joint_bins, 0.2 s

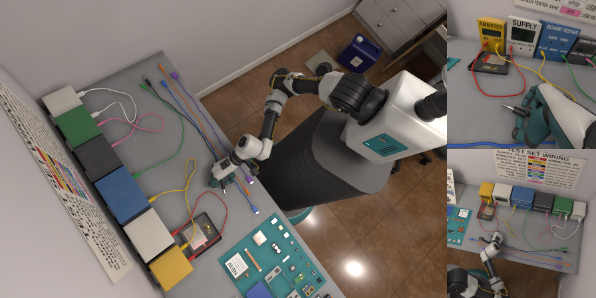R joints -26 31 120 2 -50 75, 365 -344 -4, 29 31 -91, 74 -67 0, 12, tips 17 28 106, 18 66 108, 6 43 75, -10 40 66, -21 39 59. Torso joints 335. Base. Camera 640 -416 1118, -35 0 -94, -51 84 18

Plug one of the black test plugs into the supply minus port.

128 127 128 128 128 127 32 128 128 128 128 128 128 128 128 128 128 128 128 128 128 128 128 128 128 128
